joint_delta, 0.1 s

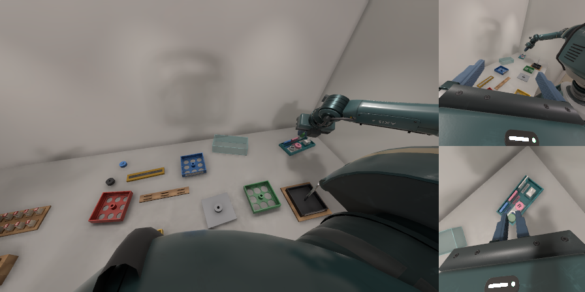R joints 58 99 -76 111 -121 55 66, 395 -559 126, 40 -32 -86, -63 -78 -1, 16. L joints -9 42 47 115 -46 90 -53, 318 331 331, 32 -94 -7, -95 -32 -7, 110. Torso joints 383. Base. Head -25 45. Camera 103 -34 534, 64 -30 -71, -42 -91 0

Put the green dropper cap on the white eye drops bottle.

R501441517394483588627494
